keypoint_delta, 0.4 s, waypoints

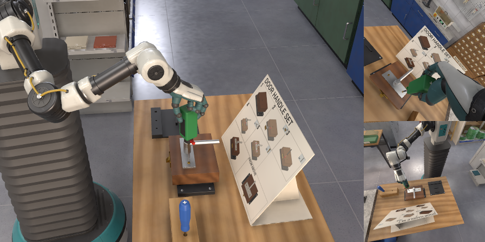R 9 741 1019, 1 100 -2, 93 0 37, 36, tips 10 20 124, 24 69 125, 7 72 125, -10 43 56, -22 42 51. Base. Camera 1010, -1 60 80, 100 1 0

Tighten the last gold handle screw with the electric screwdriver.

R501497500519499496480500505t519531490i498487497m498484494r500499500l501499501 B500500500
